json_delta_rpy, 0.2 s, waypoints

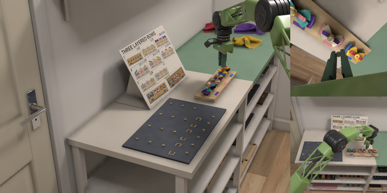R 1018 -366 96, -1 0 -100, 98 -20 -1, 13. Base. Camera -347 1029 910, 74 -50 -45, -58 -82 -3

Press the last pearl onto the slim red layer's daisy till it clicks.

{"arm": {"position": {"x": 25.8, "y": -36.1, "z": -2.0}, "rotation": {"roll": -0.2, "pitch": -0.3, "yaw": 0.0}, "grip": 0.00}, "base": {"forward": -0.1, "left": 0.0, "turn_left": 0.0}}
